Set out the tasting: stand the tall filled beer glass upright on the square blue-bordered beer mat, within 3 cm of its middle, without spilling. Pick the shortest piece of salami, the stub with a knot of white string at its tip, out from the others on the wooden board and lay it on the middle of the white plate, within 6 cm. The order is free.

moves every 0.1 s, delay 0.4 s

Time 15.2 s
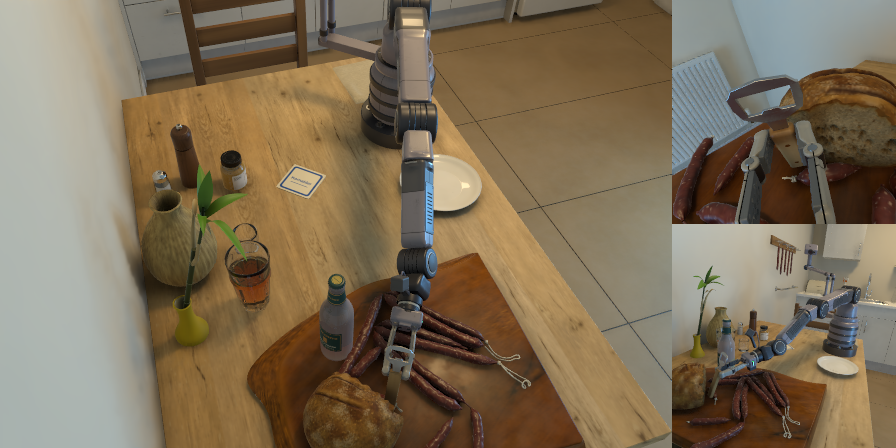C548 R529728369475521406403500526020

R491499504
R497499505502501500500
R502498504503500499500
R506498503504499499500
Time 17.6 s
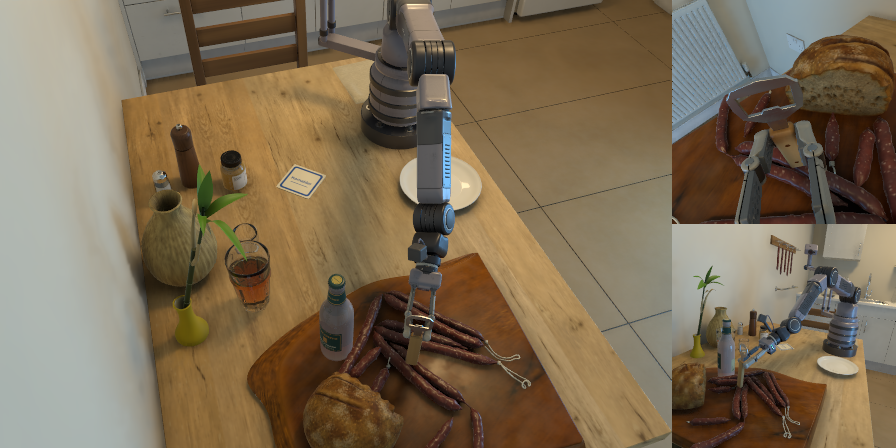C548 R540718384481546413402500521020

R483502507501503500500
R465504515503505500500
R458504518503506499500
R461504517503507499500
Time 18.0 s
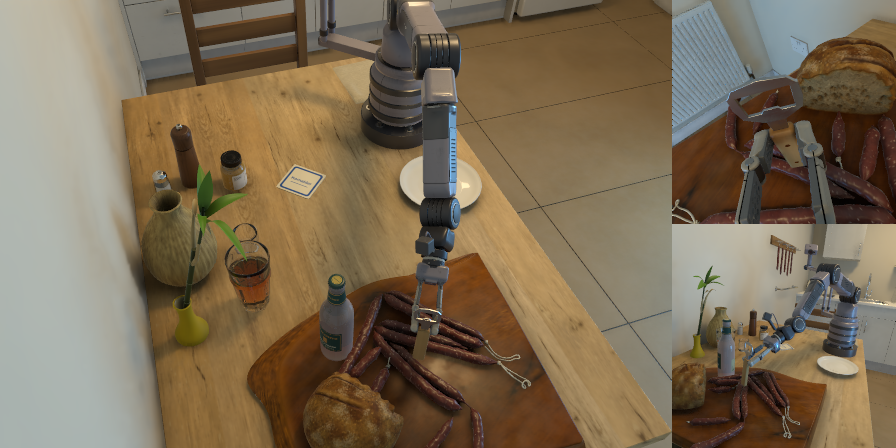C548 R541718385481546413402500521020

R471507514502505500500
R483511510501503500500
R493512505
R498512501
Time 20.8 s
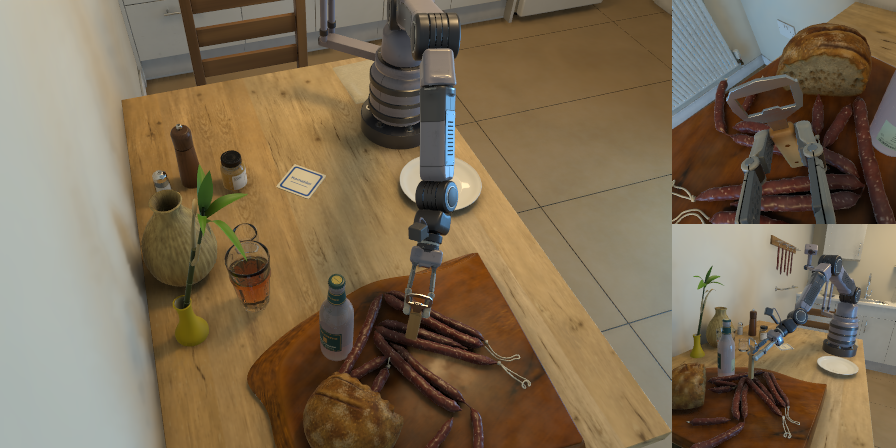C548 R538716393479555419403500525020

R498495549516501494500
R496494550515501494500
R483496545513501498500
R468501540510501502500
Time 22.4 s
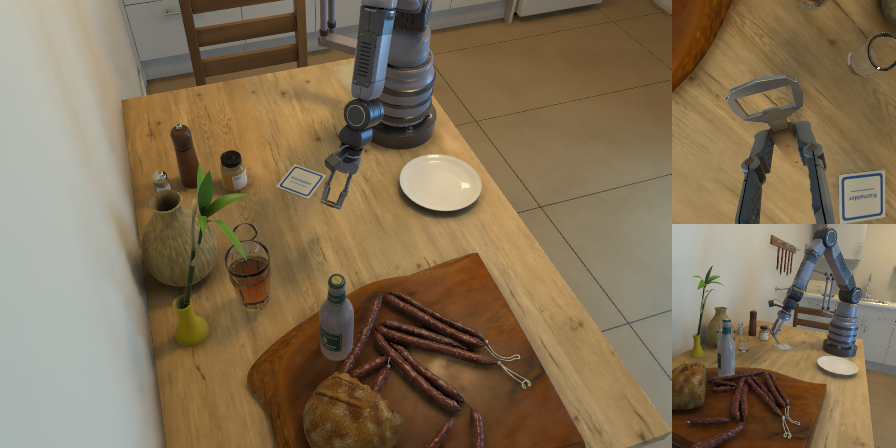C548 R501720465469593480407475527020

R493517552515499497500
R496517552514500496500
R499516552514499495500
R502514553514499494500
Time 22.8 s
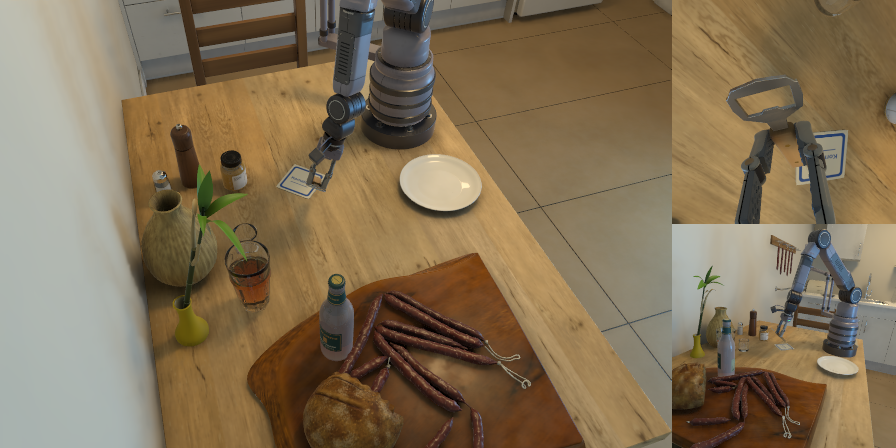C548 R494727487471596498406472521020

R505513553514499493500
R508512552514499492500
R512510553514499491500
R515508552514499490500
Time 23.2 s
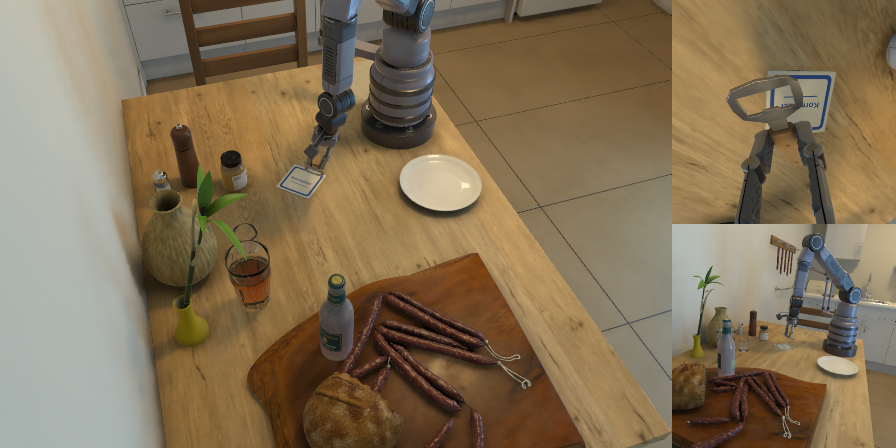C548 R494735513479596521404476513020

R516507549513499490500
R517507547512499490500
R514510538509500492500
R509513528506500495500
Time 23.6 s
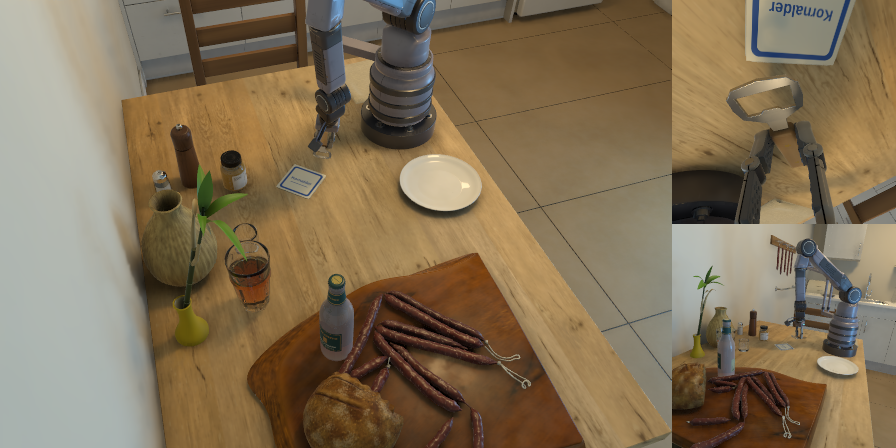C548 R499739533490592537401486508020

R506517522503500497500
R503520517501500499500
R502520514
R501518511
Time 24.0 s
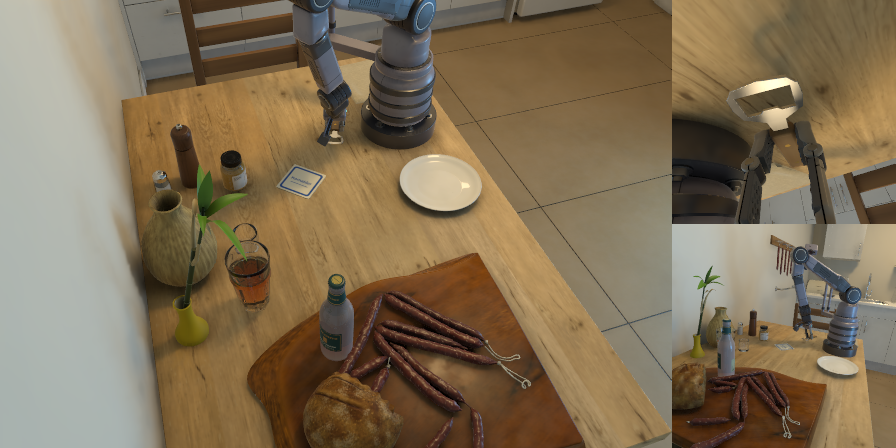C548 R506743551502586551400499506020

R500511506
R499504502
hold
hold
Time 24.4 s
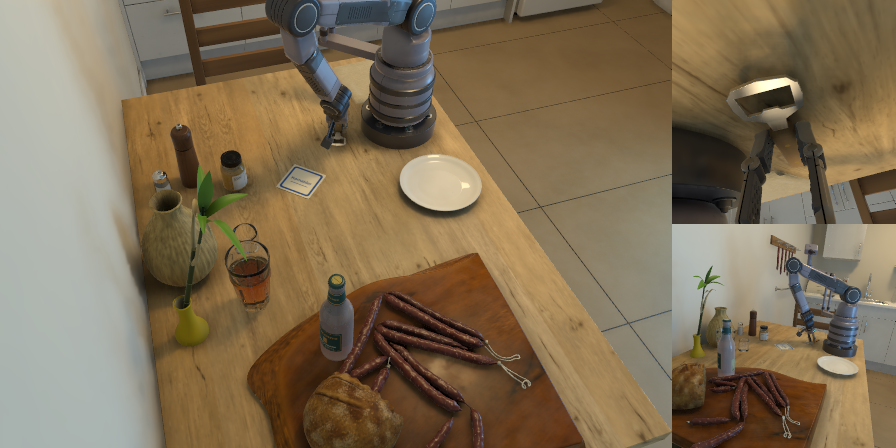C548 R507751558504585552400501506020

R500500500500500500518
hold
hold
hold
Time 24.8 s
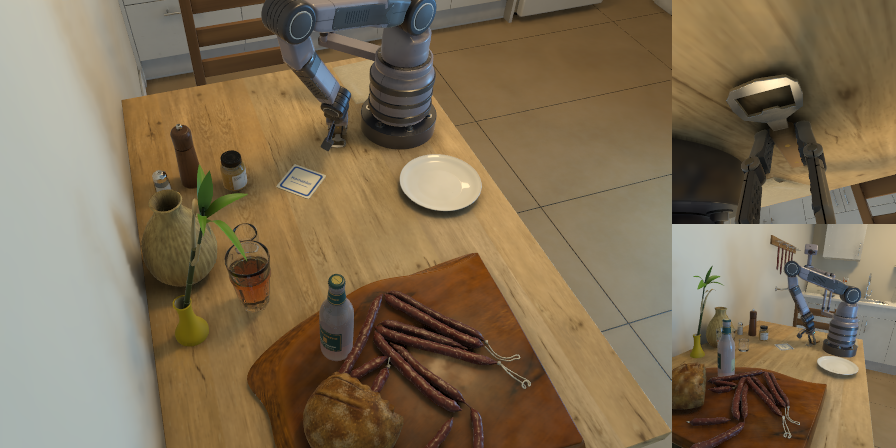C548 R507753559503585552400501506020

hold
hold
hold
hold
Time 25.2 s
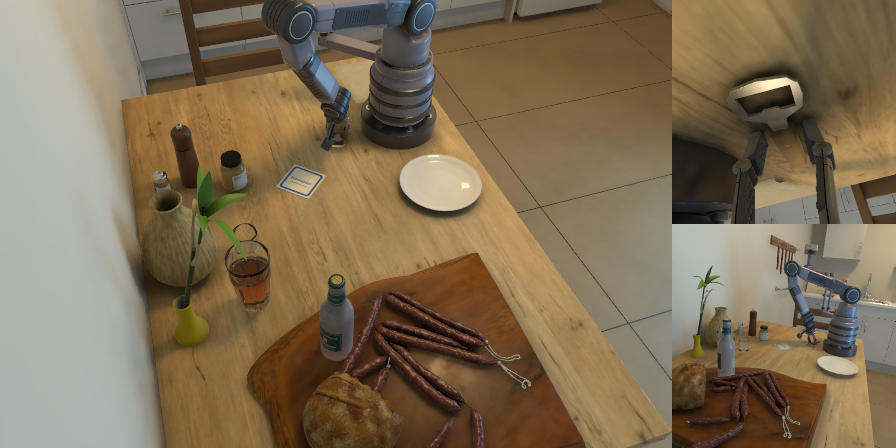C548 R507753559503585552400500506035

R500491494
R499481487
R496474477498500502500
R493473467496500504500
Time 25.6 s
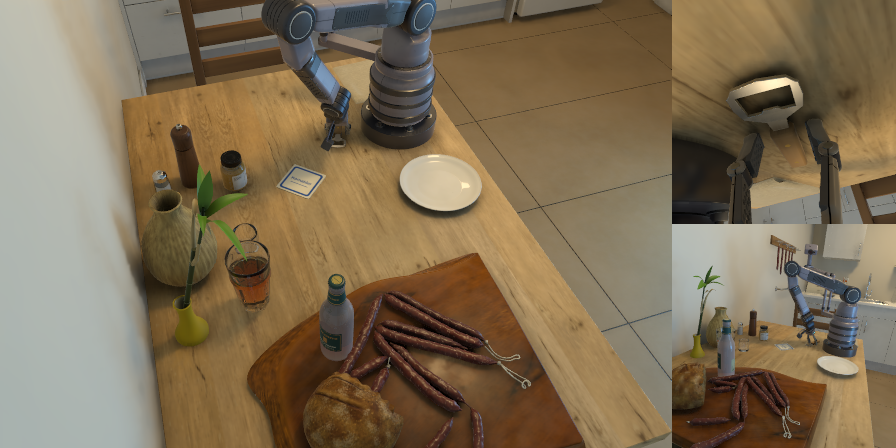C548 R507753559503585552400501506038

R488480457492501508500
R484490450489501511500
R484495447487501512500
R486496447486501511500
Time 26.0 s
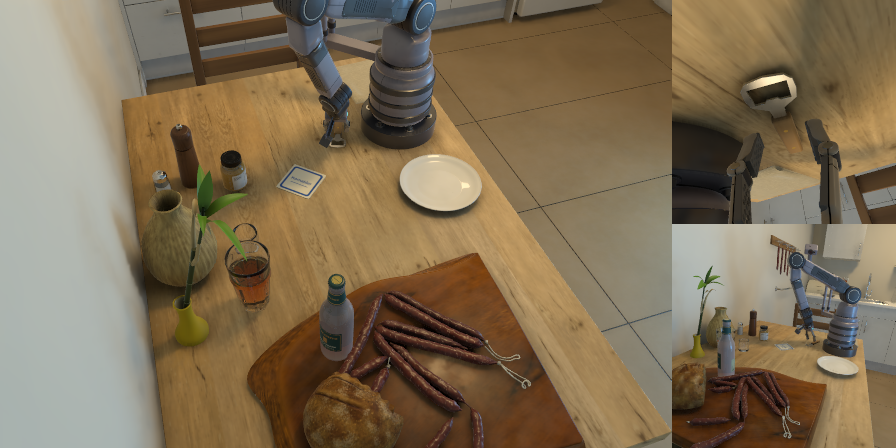C548 R505743549501587550400497506038

R489495446485501510500
R493494445485501509500
R497492445485501508500
R500490445485501507500
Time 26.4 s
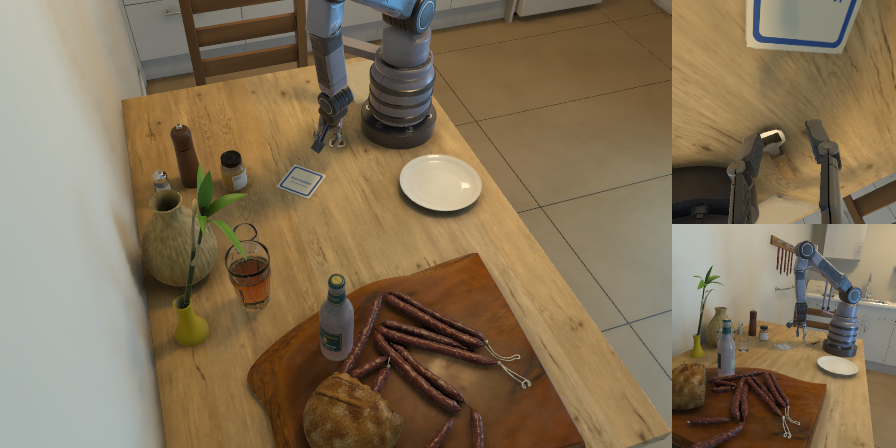C548 R499740530487592536402483509038

R504488446485501505500
R508488445484501504500
R513488447484501503500
R516487448485501502500
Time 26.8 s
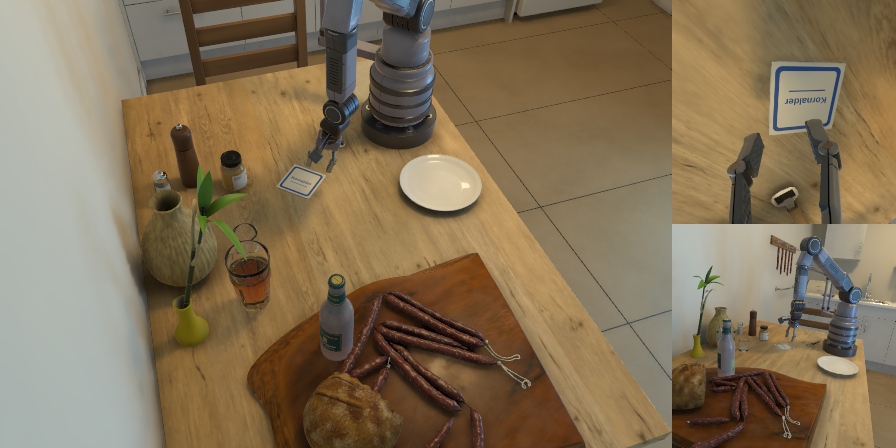C548 R495737506475595515405472515038

R519487449486501501500
R522488451486501500500
R527488452486500498500
R530489455487500497500
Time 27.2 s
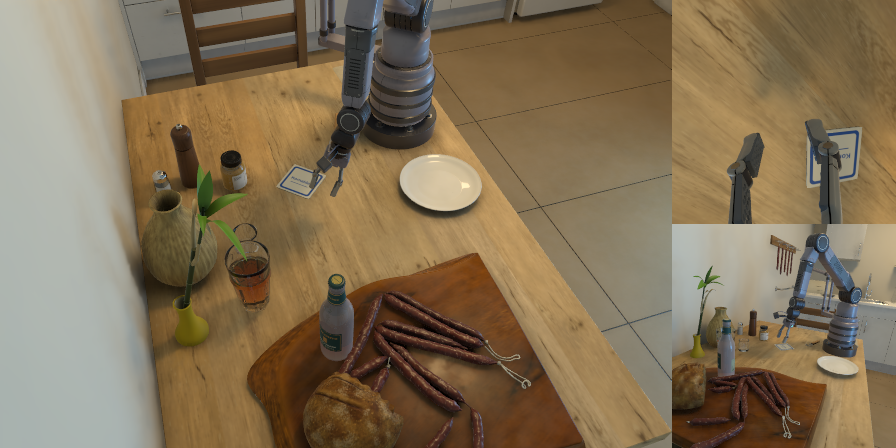C548 R500731480468594491408471524038

R533489457488500496500
R536490459488500496500
R538490461488500495500
R540491463489499494500
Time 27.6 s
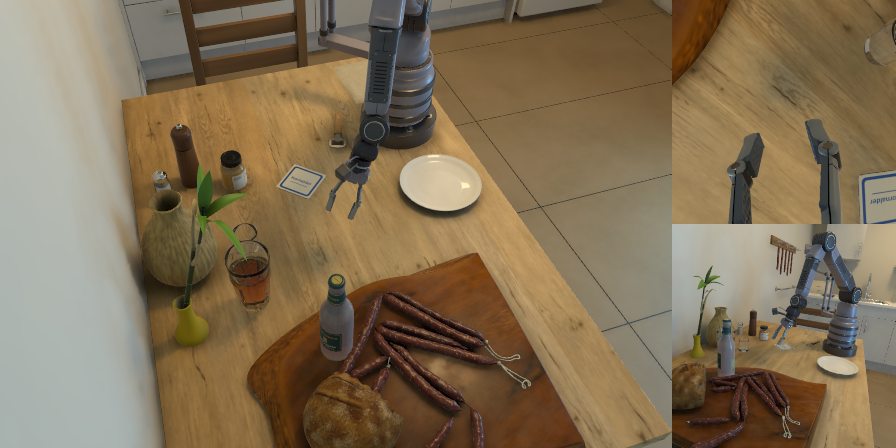C548 R509727461469591474407477530038

R541492464490499494500
R540494462490499494500
R528500457490499496500
R513507451490499498500
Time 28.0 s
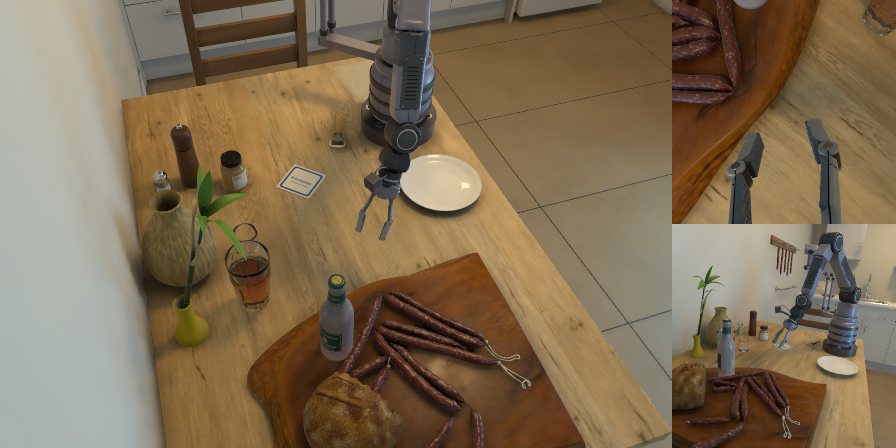C548 R526722441475587457406490533038

R500512448490499500500
R492515447490499502500
R487517448489500503500
R485519449489500504500
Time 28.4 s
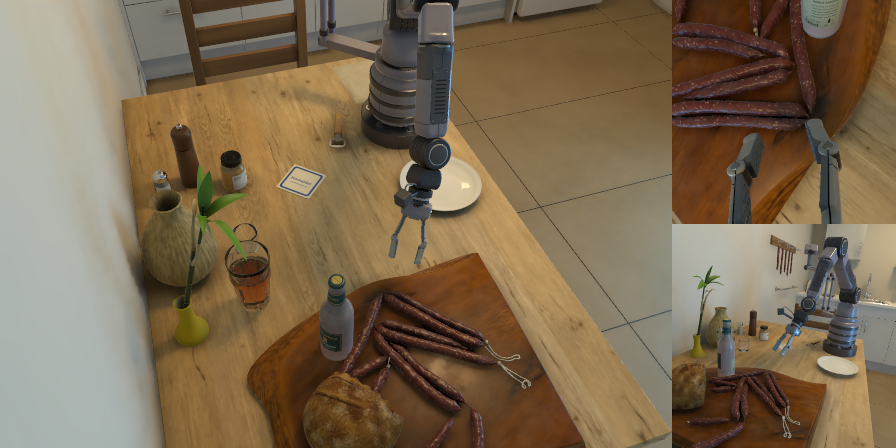C548 R538723422480580444406500533038

R484519453489500504500
R483519457489500504500
R485515466490500504500
R488511476493500503500
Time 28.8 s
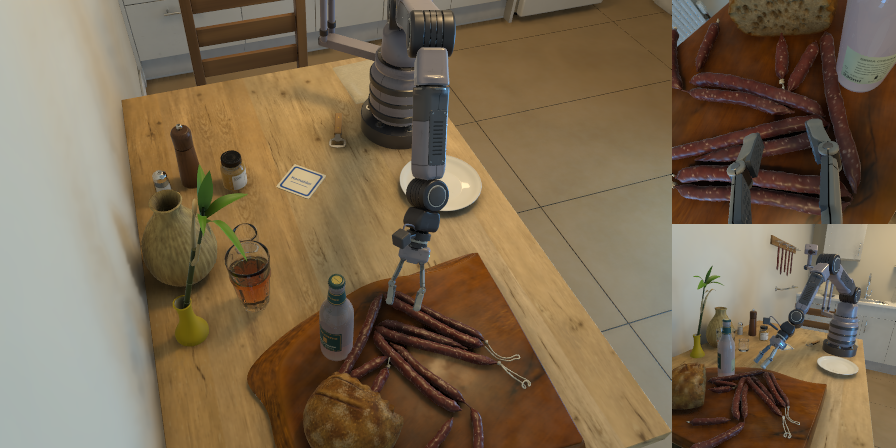C548 R534729402478571433405501532038

R493506487496500502500
hold
R499500499
R499500500
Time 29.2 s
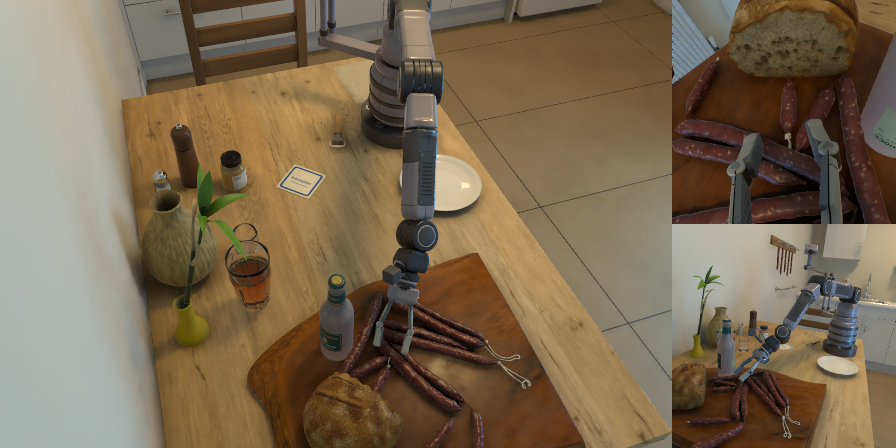C548 R527737385475559423405500532038

R499501500500500500493
R498502496501498503500
R497503492501495506500
R497505489501494507500
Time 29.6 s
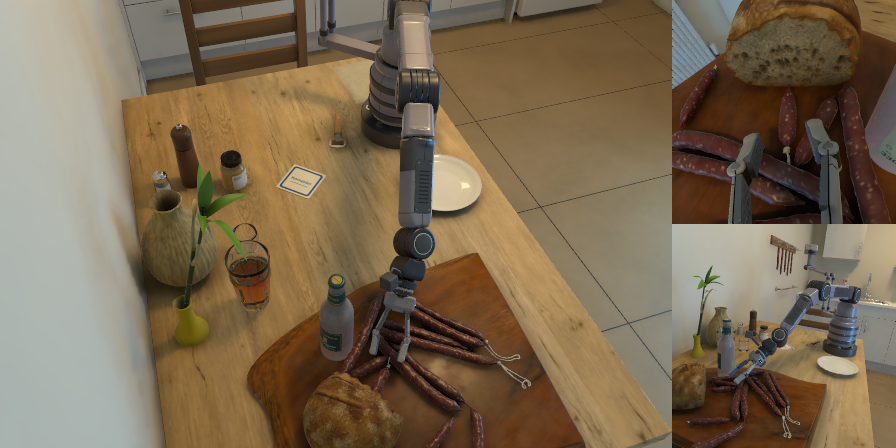C548 R527737384474558422405500532038

R496506487502493508500
R496508488502494508500
R496510489500496507500
R496510491499497505500
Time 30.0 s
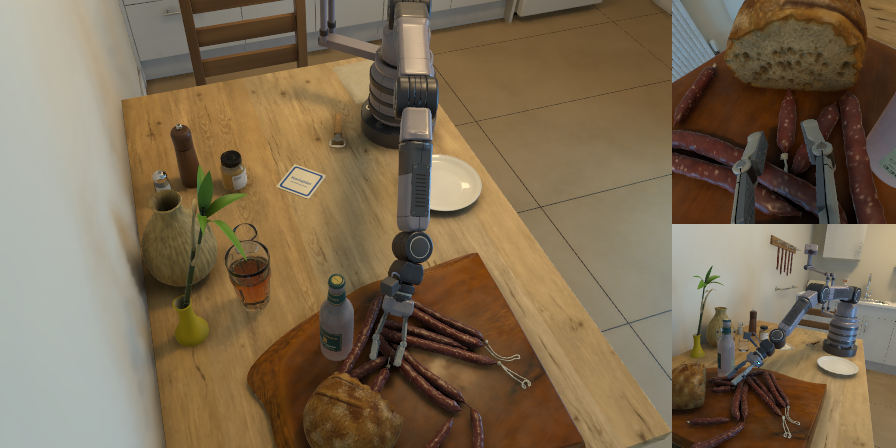C548 R526738381474557422404494527031

R498510494500498504500
hold
hold
R500500499500499500500
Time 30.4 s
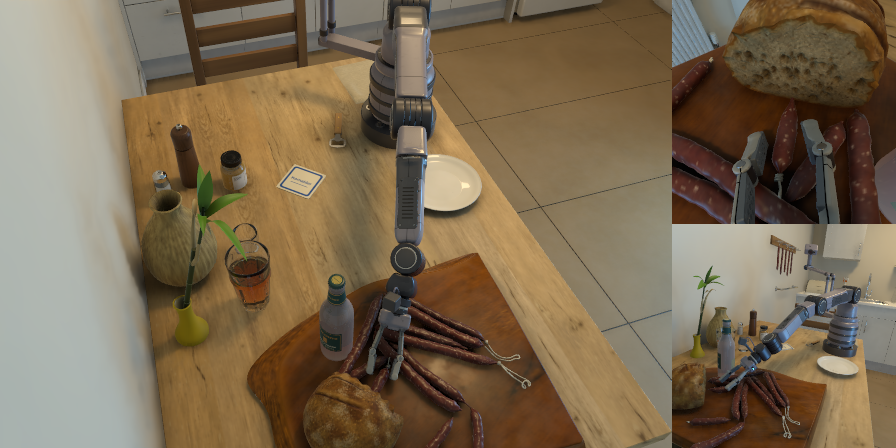C548 R524742377474556421403484520031

R500501500
hold
R500500500500500500482
hold
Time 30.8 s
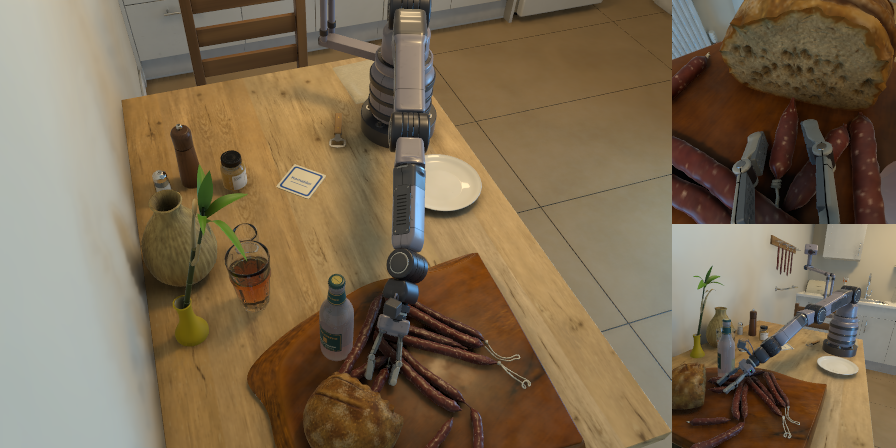C548 R524744375475556421403482518031

hold
hold
hold
hold
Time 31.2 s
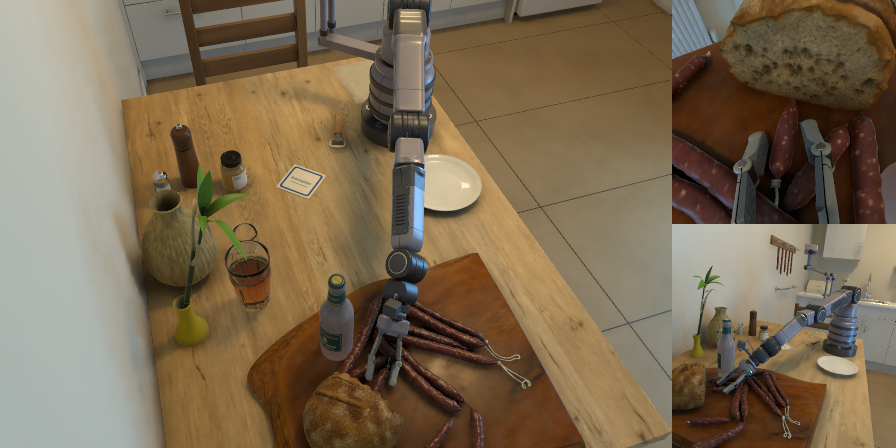C548 R524744375475556421403482518027

hold
R500500500500500500496
hold
hold
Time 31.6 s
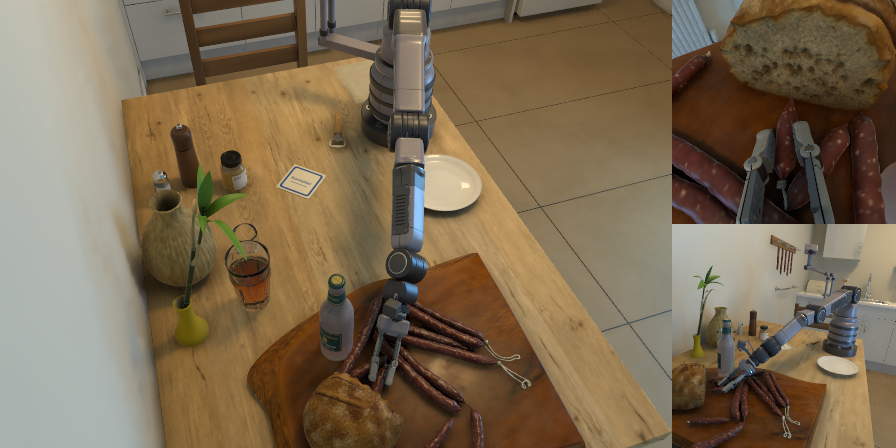C548 R524744375475556421403482518016

hold
hold
R500494502
R500487504
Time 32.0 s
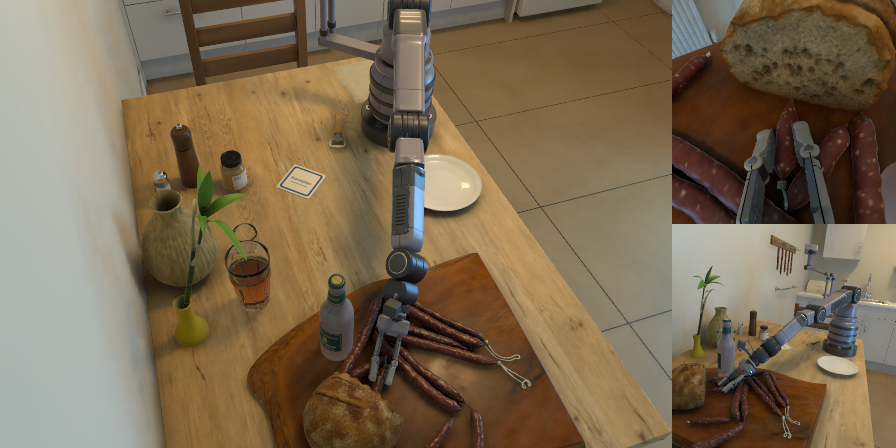C548 R524744375475556421403482518016

R501485507
R502488511501500499500
R504489513
R504490514501500499500
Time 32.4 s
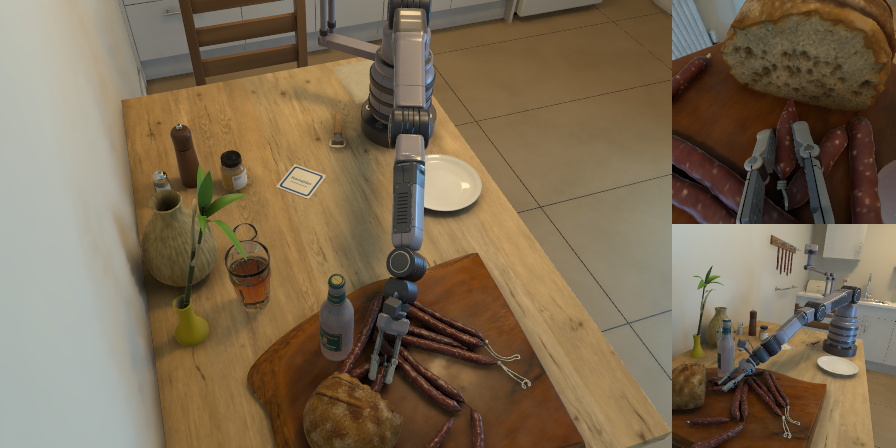C548 R523742376475556421403481518016

R503490514501500498500
R503489520
R505489530501499498500
R508488536501499497500
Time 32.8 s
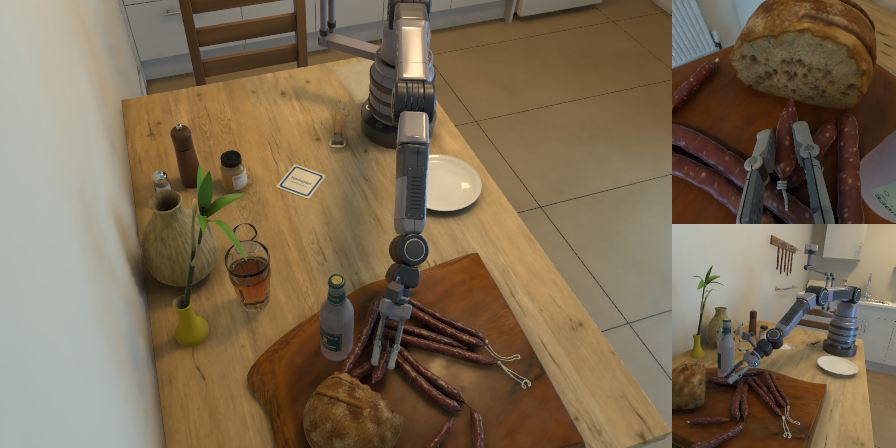C548 R525737381475556421403482518016

R509487543501499496500
R510486548501498496500
R511487550502496497500
R511489550502493499500
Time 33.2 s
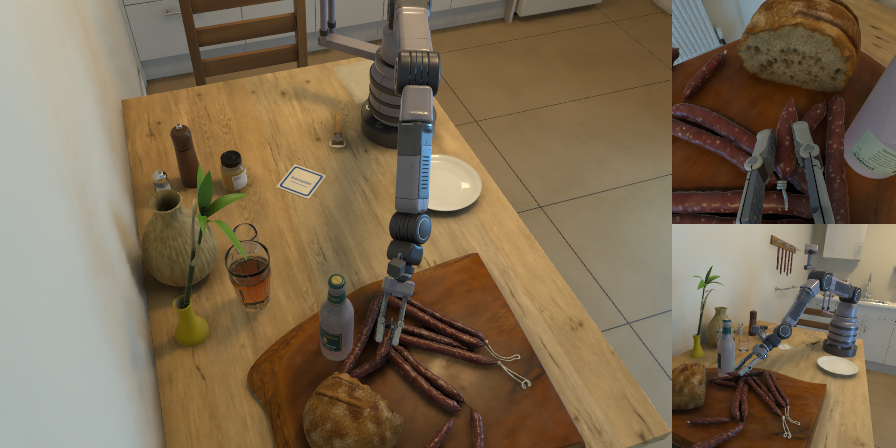C548 R528731393478558421402485517016

R510495541502489502500
R508501531501485505500
R507505527501483506500
R508505527501482506500
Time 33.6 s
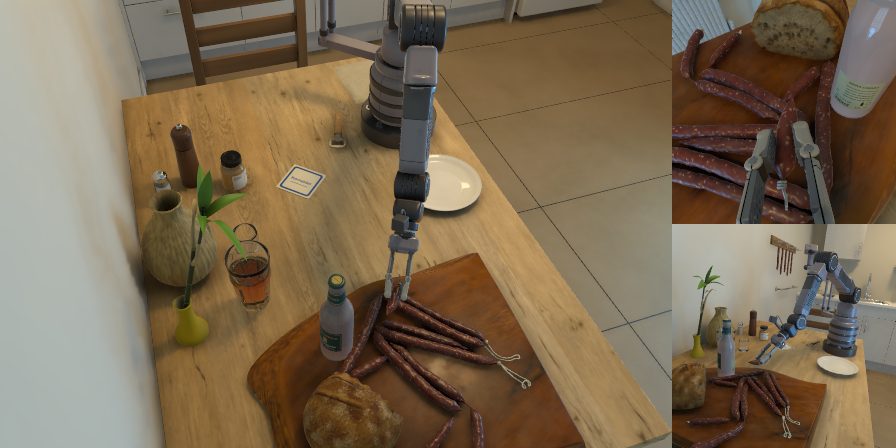C548 R533725414485560421401489510016

R509505530501481504500
R509506534500481502500
R511507537500481499500
R512507539501482498500
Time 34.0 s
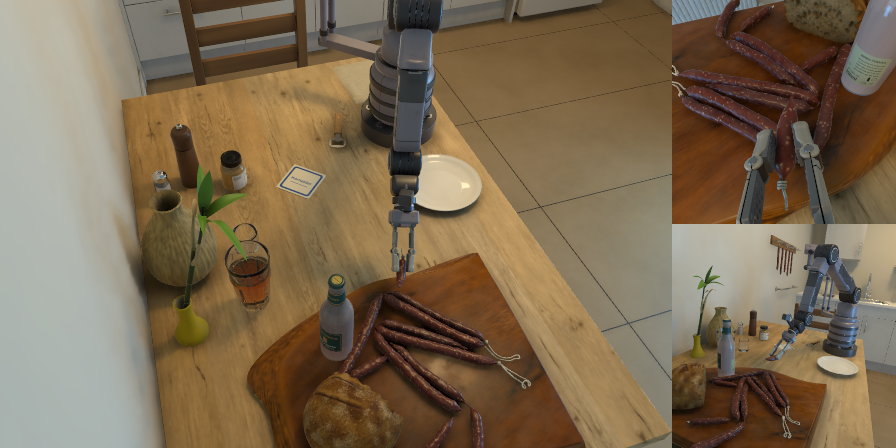C548 R536726426498560420402482489016

R512507542503482496500
R513507544504482494500
R513508545504483494500
R513508545505483494500
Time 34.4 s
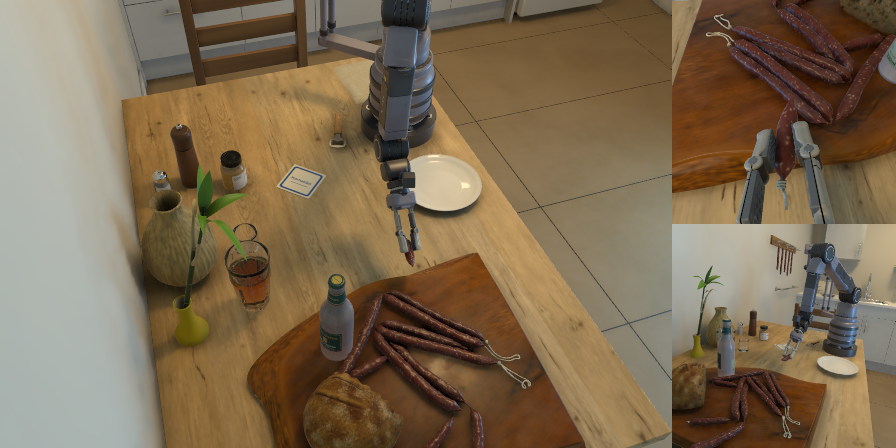C548 R541728441519561423409481462016

R513508545505483494500
R513508544505483496500
R512507542504482498500
R511507539502481499500
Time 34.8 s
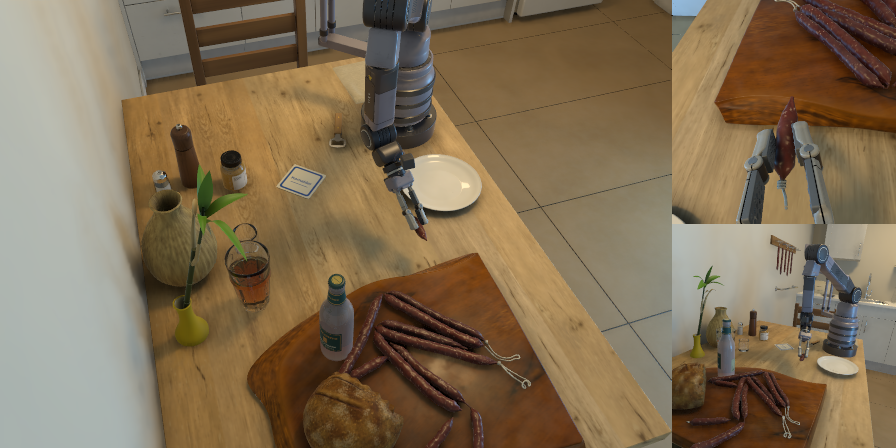C548 R549732462546562436423492437016

R511507537501481500500
R511506537501481500500
R510506537501481500500
R510506536500481500500
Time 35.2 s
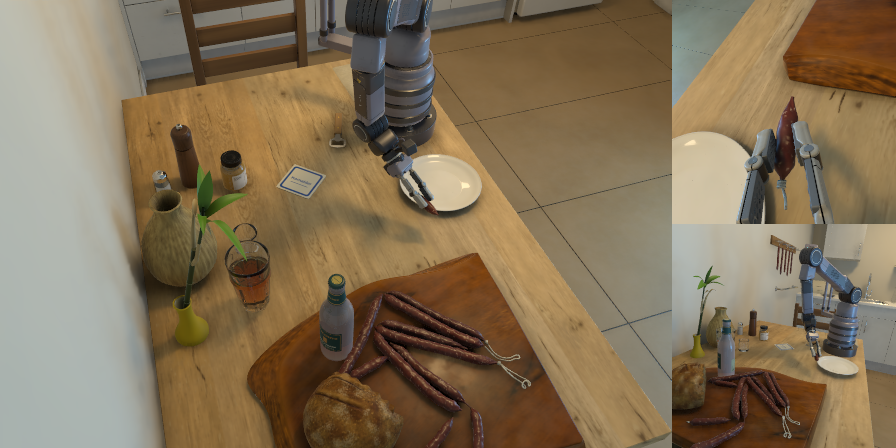C548 R554735481563562454442499418016

R510507535500482500500
R509509533501483501500
R507514526501487501500
R505520517500491500500
